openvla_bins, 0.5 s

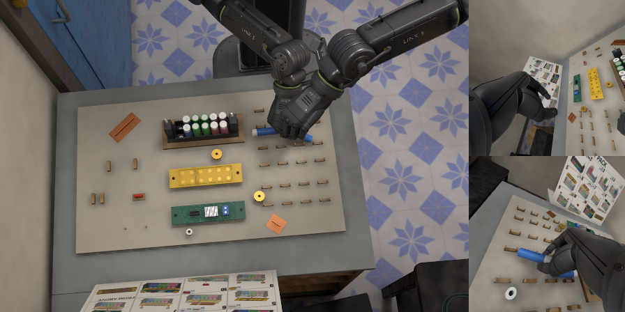R 141 -61 1404, 23 38 90, -36 89 -28, 7, tips 12 25 105, 13 53 106, 5 37 60, -8 34 53, -18 33 48. L 114 -54 1156, -5 50 86, 80 -50 33, 11, tips 12 -23 105, 13 -56 106, 5 -37 62, -8 -34 55, -18 -33 50. Base. Camera 1364, -6 -32 -95

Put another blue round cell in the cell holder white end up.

128 127 125 128 128 128 0 128 128 128 128 128 128 128 128 128 128 128 128 128 128 128 128 128 128 128 128 128 35 128 128 128 128 128 128 128 128 128 128 128 128 128 128 128 128 128 128
